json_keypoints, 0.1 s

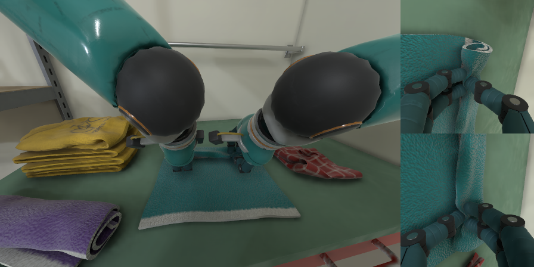R 495 -90 889, 72 6 -69, 69 7 72, 0, tips 0 -11 145, 12 4 146, -12 3 147. L 490 41 890, 71 4 -70, 70 6 71, 0, tips 0 6 146, 12 -9 147, -12 -8 147. Base. Head 0 24. Camera 201 0 1072, 91 0 -41, 0 -100 0
{"right": {"points": [408.7, -97.9, 972.1, 488.1, -91.0, 881.8, 501.9, -89.6, 896.2], "thumb": [0.0, -11.5, 144.8], "index": [11.5, 3.6, 146.4], "middle": [-11.5, 2.7, 147.4]}, "left": {"points": [404.9, 35.9, 973.7, 497.3, 41.1, 896.7, 483.3, 40.0, 882.5], "thumb": [0.0, 6.4, 146.1], "index": [11.5, -8.6, 146.6], "middle": [-11.5, -8.2, 147.0]}, "base": [0.0, 0.0, 0.000], "head": [-0.001, 0.418]}

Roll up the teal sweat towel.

{"right": {"points": [408.8, -98.4, 973.7, 486.9, -91.5, 882.3, 500.9, -90.2, 896.6], "thumb": [0.0, -2.7, 141.4], "index": [11.5, -4.1, 142.7], "middle": [-11.5, -8.0, 142.0]}, "left": {"points": [404.9, 35.9, 974.4, 496.3, 41.1, 896.1, 482.1, 39.9, 882.0], "thumb": [0.0, -5.5, 140.4], "index": [11.5, -0.2, 143.4], "middle": [-11.5, 1.1, 143.0]}, "base": [0.1, 0.0, 0.000]}
